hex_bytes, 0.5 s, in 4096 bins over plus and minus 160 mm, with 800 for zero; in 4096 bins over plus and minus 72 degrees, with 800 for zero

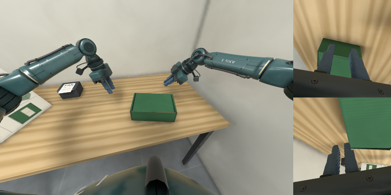R 113 301 488, -58 78 24, -5 26 -96, 10. L -188 301 424, 26 97 -2, 5 0 100, 30. Base. Head 4 40. Camera 473, 0 65 76, 100 0 0

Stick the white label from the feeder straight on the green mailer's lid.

7E480C7F3800800800FFF800800800800800800BA5800800800800800
